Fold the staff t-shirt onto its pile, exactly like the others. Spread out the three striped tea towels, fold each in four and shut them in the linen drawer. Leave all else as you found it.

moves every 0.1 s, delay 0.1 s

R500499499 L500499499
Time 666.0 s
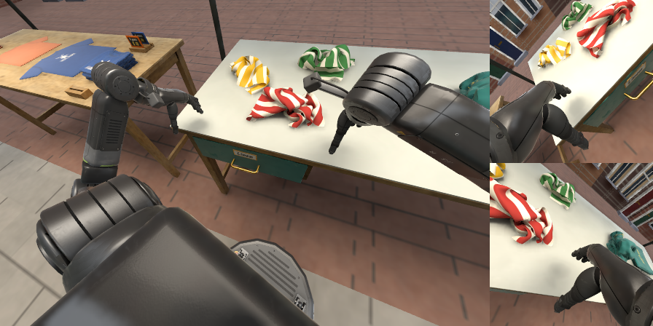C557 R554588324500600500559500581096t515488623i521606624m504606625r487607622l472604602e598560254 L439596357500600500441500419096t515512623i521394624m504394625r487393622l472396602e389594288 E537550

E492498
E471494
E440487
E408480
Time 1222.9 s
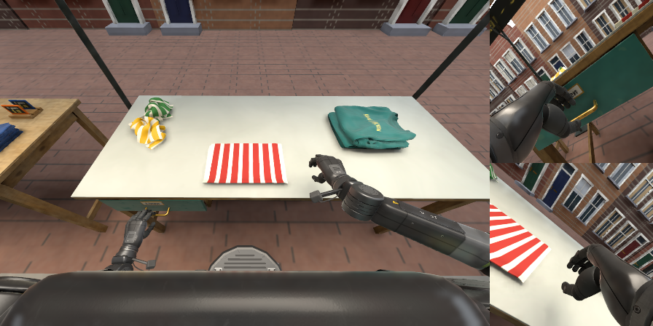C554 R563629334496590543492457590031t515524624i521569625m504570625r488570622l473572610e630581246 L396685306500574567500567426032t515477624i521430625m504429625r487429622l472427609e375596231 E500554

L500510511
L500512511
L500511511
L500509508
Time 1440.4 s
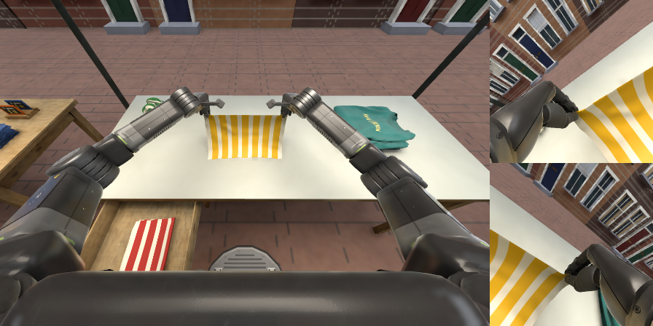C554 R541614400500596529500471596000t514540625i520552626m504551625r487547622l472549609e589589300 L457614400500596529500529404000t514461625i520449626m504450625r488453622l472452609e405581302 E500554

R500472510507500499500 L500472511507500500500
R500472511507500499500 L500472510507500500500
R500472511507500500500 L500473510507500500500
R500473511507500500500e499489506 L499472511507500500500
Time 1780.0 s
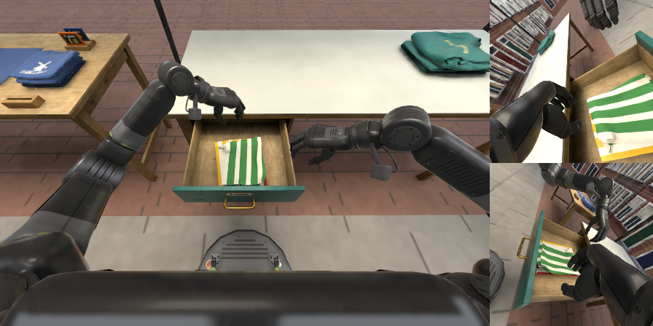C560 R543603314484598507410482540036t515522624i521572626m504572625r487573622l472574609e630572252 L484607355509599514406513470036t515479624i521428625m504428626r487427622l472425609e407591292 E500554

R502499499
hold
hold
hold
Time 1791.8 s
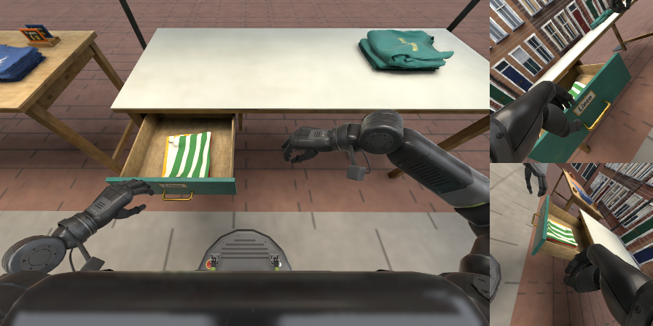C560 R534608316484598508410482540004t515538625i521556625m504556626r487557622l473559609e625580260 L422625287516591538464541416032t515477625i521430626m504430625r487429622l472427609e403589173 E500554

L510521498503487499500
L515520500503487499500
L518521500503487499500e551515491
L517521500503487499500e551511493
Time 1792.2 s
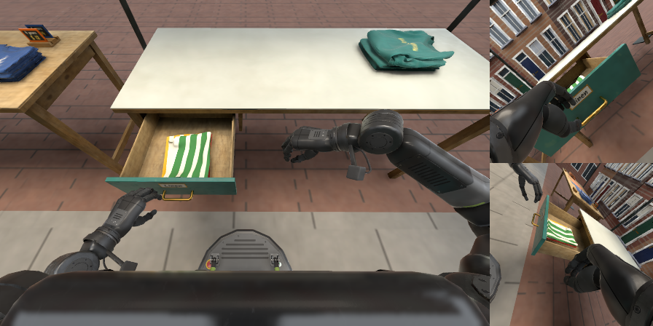C560 R534608316484598508410482540004t515538625i521556625m504556626r487557622l473559609e625580260 L427633286510589544479545413032t515477625i521430626m504430625r487429622l472427609e417595169 E500554

L516520503505487499500e549510497
L514521509506488499500e546514504
L511519513506490500500
L508514514505492500500
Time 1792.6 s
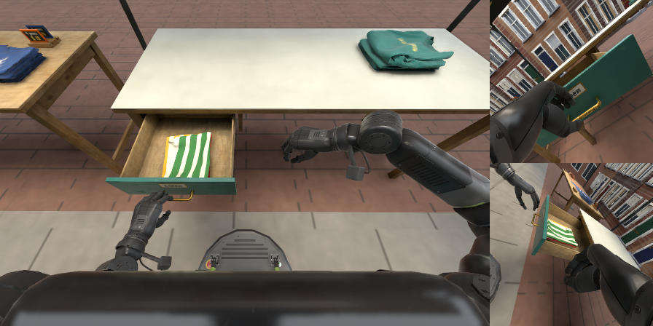C560 R534608316484598508410482540004t515538625i521556625m504556626r487557622l473559609e625581260 L433643290502585552496552415032t515477625i521430626m504430625r487429622l472427609e441602169 E500554

L505508510e512508508
Le502503503
hold
hold
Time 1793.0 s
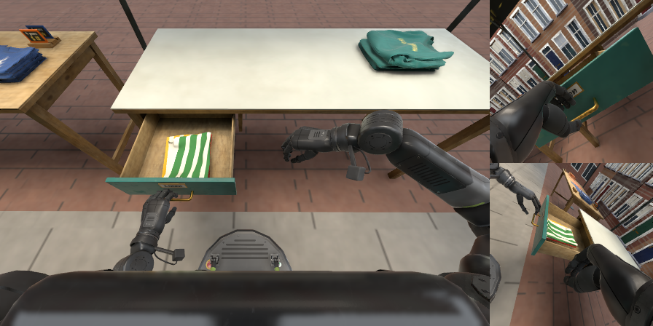C560 R534608316484598508410482540004t515538625i521556625m504556626r487557622l473559609e625581260 L435645292500584554499554416032t515477625i521430626m504430625r487429622l472427609e444604171 E500554

L499500501
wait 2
L498500501500499500500
L498501502
hold
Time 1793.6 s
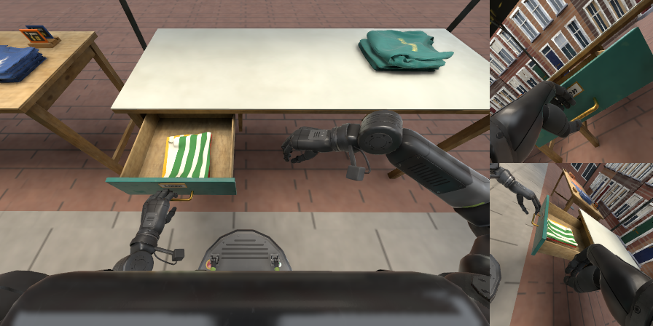C560 R534608316484598508410482540004t515538625i521556625m504556626r487557622l473559609e625581260 L434645292499584554500554416032t515477625i521430626m504430625r487429622l472427609e445604171 E500554

L499500501
hold
hold
L499503502
L500507505
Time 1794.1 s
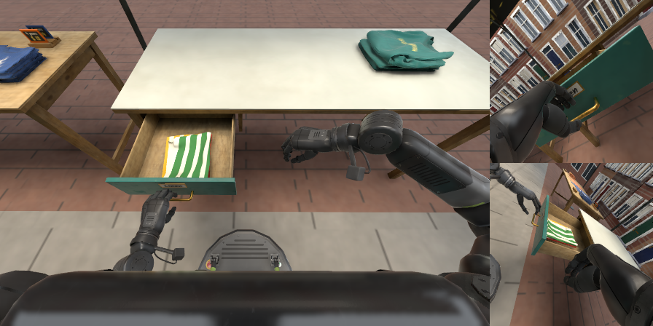C560 R534608316484598508410482540004t515538625i521556625m504556626r487557622l473559609e625581260 L434646292499584554500554416032t515477625i521430626m504430625r487429622l472427609e445604171 E500554

L500510507
L500511508
L500512509
L500513509
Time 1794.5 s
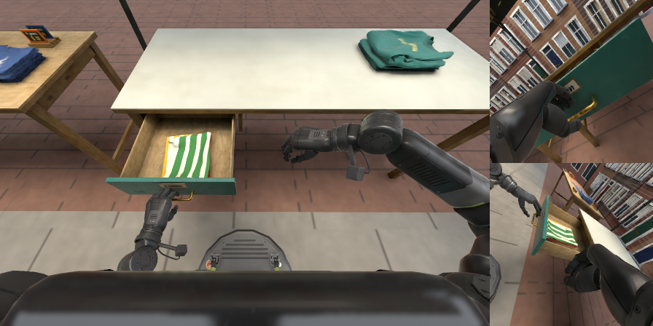C560 R534608316484598508410482540004t515538625i521556625m504556626r487557622l473559609e625581260 L434650295499584554500554416032t515477625i521430626m504430625r487429622l472427609e444607173 E500554

L500510507
L500507505
L500504503
hold
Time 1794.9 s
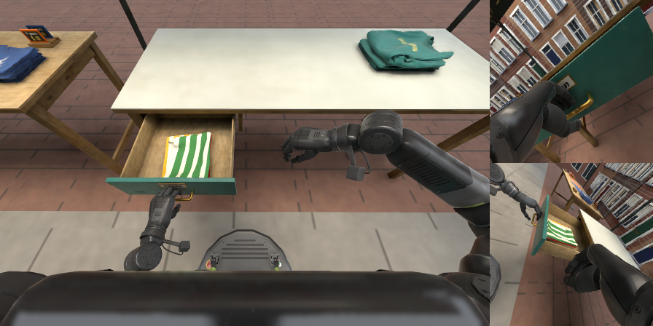C560 R534608316484598508410482540004t515538625i521556625m504556626r487557622l473559609e625581260 L434654297499584555500555416032t515477625i521430626m504430625r487429622l472427609e443609176 E500554

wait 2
Lt500494500i500506500m500504501r500505500l500505500
hold
Lt500494500i500507500m500505500r500505500l500505500
Lt500495500i500507500m500506500r500505500l500505500
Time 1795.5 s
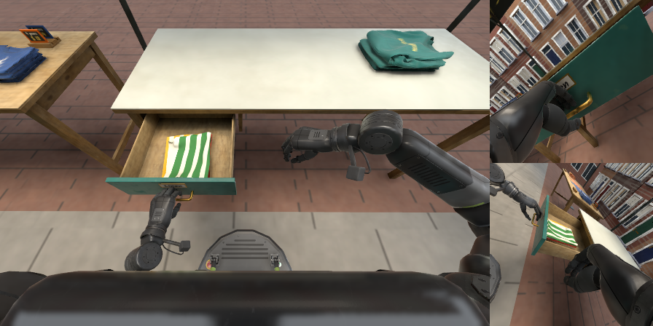C560 R534608316484598508410482540004t515538625i521556625m504556626r487557622l473559609e625581260 L434654297499584555500555416024t515473625i521434626m504433626r487433622l472431609e443610177 E500554

Lt500495500i500507500m500506500r500505500l500505500
Lt500495500i500507500m500505500r500505500l500505500
Lt500495500i500507500m500506500r500505500l500505500
Lt500495500i500503500m500506500r500505500l500505500
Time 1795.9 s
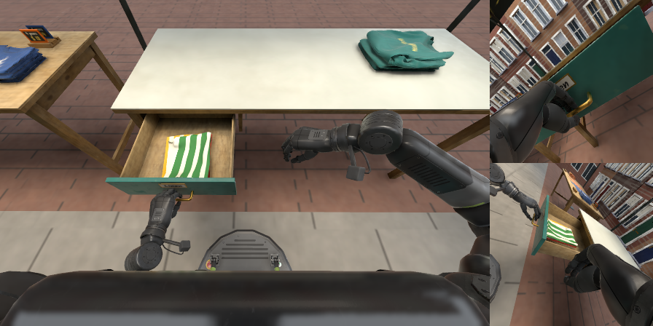C560 R534608316484598508410482540004t515538625i521556625m504556626r487557622l473559609e625581260 L434654297499584555500555416010t515466625i521442626m504440626r487439622l472438609e443610177 E500554

Lt500499500i500502499m500506500r500505500l500505500
Lt500493498i499508498m500502499r500507500l500507500
Lt501482493i499514495m500504497r500503499l500508500
Lt503471487i498519492m500507495r501505498
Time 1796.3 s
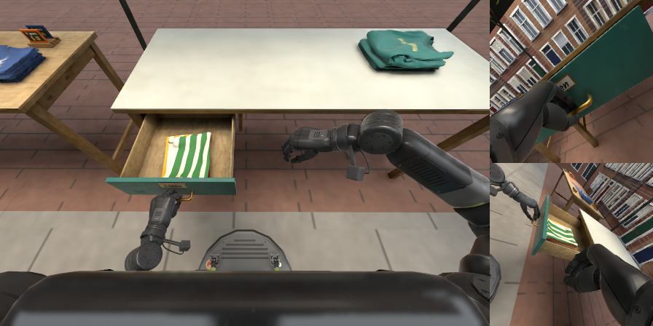C560 R534608316484598508410482540004t515538625i521556625m504556626r487557622l473559609e625581260 L434654298499584555500555416006t515465625i521444627m504444626r487444623l472445609e443610177 E500554

Lt504468485i498520491m501508495r501507497
Li500520491m501508496r501506498
Ll501501500
Lt503470486i497519492m500507497
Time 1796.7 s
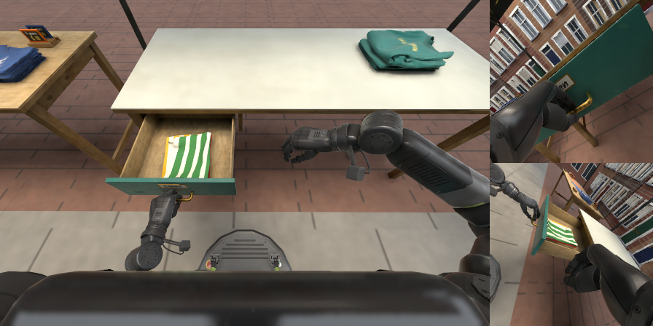C560 R534608316484598508410482540004t515538625i521556625m504556626r487557622l473559609e625581259 L434654297499584554500554416003t516463624i521446626m504445625r487444622l472449609e443610177 E500554

hold
L499498501
L500498504
L500498509501500499500
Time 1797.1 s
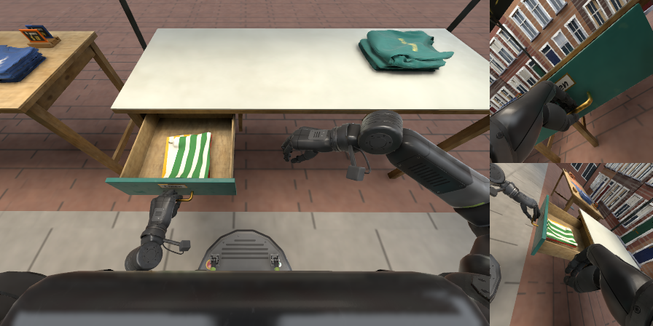C560 R534608316484598508410482540004t515538625i521556625m504556626r487557622l473559609e625581260 L434654298499584554500554416003t516463624i523447626m504445625r487445622l473450609e443610177 E500554

L500498515
L500498519502500499500i496516493m500504499l500502499
L500497521e499512516
L500497521e499512516
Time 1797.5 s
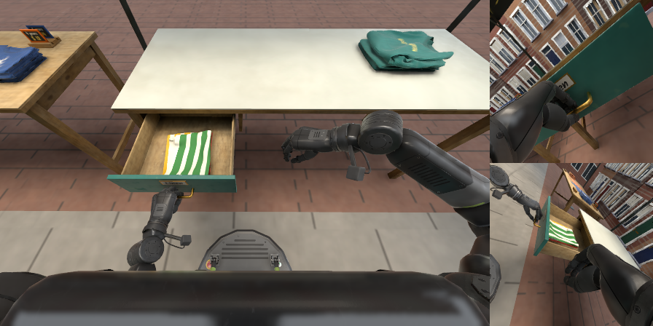C560 R534608316484598508410482540004t515538625i521556625m504556626r487557622l473559609e625581260 L434654302500583555500555417001t516464624i525449626m504447624r488446622l473450609e444613181 E500554

L500497521502500499500m500501499e502512517
L501497520e503512517
L501497520502500500500e499511516
L501497520e496510516
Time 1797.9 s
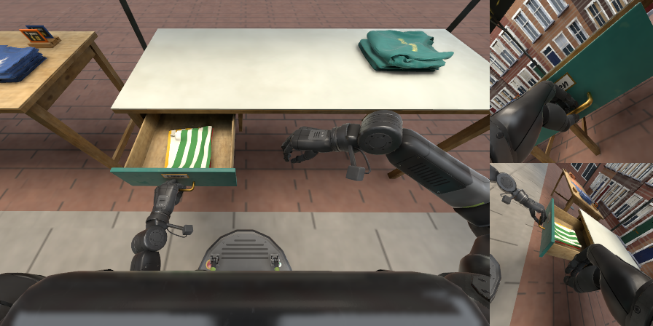C560 R534608316484598508410482540004t515538625i521556625m504556626r487557622l473559609e625581260 L434655310500583556500556417000t516464624i527450625m504449624r488448621l473450609e444618187 E500554

L500496521502500499500t504468485i492515492e497509517
L500496521502500499500e500509518
L500497520e501509518
L500496520502500499500i496514493m501500500r500503499l502502499e502509518
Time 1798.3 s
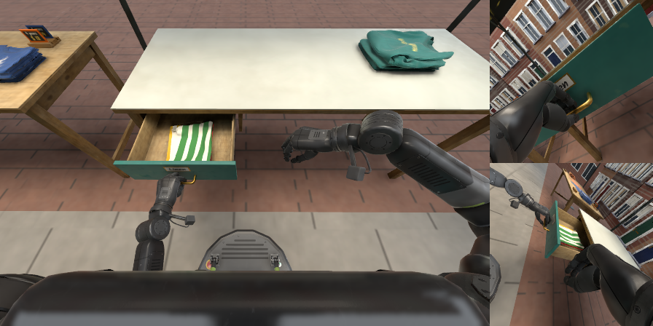C560 R534608316484598508410482540004t515538625i521556625m504556626r487557622l473559609e625581260 L434655317500582558500558418000t515464624i523451625m504448624r488448621l472450609e443622194 E500554

L499496520502500499500
L499496520502500499500
L500496520
L500496520502500499500
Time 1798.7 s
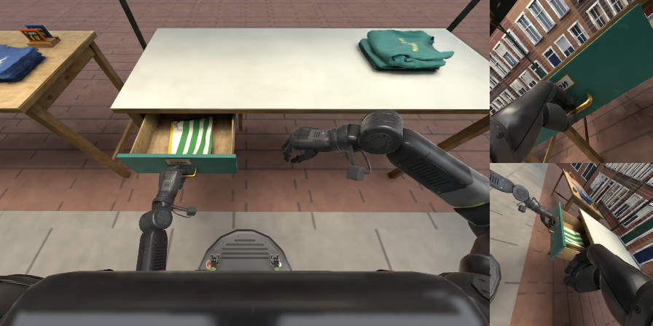C560 R534608316484598508410482540004t515538625i521556625m504556626r487557622l473559609e625580259 L434655326500580559500559420000t516464624i525451625m505448624r487448621l473450609e444626203 E500554

L500496520i495515493m500504498r501504498
L500496519502500499500
L500496519t505469485i496514493l502502499
L499496519502500500500i500512495r501503499
